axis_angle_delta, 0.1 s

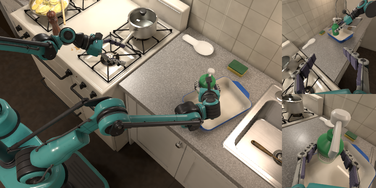R 824 -383 147, 70 47 -54, 55 -83 0, 74. L 606 -43 274, 64 -61 -47, -70 -72 -2, 93. Camera 78 -660 1192, 39 37 -84, 69 -72 0

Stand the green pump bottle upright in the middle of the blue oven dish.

right position: -0.4 -5.7 -2.9; rotation: 0.02 0.03 1.00 2.7; gripper: 6.8
left position: 3.1 -6.4 -0.6; rotation: -0.65 -0.51 -0.57 1.7; gripper: 9.2
